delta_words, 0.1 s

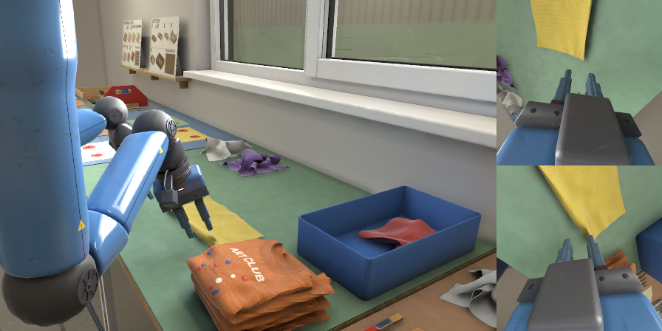R -101 374 726, 29 94 18, 92 -33 20, 30. L -234 375 933, 34 91 22, -77 41 -48, 30. Base. Camera 1209, 0 32 95, 100 0 0

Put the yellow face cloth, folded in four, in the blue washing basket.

R left 2 up 1 away 11 tipaway 1 cw 8 tipleft 4 open 6 L left 6 up 6 away 12 tipleft 1 B500500500
